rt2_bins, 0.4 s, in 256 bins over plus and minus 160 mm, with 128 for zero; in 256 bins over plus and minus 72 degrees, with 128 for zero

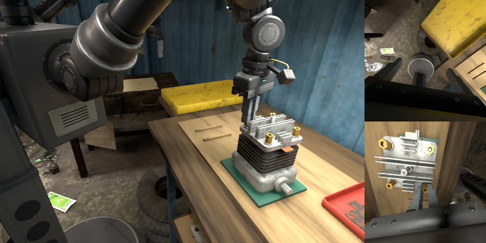R 330 -526 1036, 0 0 -100, -98 22 0, 13. L 551 48 1102, 0 0 -100, 0 -100 0, 110. Camera -173 -690 1297, 70 53 -48, 61 -79 0

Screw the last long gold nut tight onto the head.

0 128 128 128 128 128 46 255 128 128 128 128 128 128 0
